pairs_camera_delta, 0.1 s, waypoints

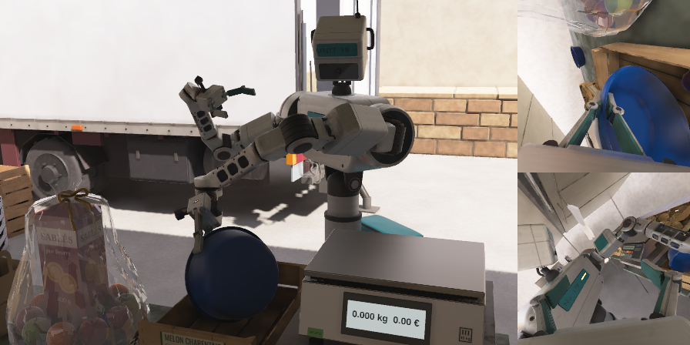R -63 -244 2009, 74 21 -64, -62 58 -53, 144. L -159 213 1556, -1 65 -76, 51 66 55, 10. Camera 657, -3 -97 -24

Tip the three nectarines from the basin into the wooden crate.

R: position x=+0 y=+0 z=+0 grip=+1 | L: position x=-4 y=+1 z=+7 rotation rx=-2.3 ry=+0.6 rz=-1.4 grip=-10
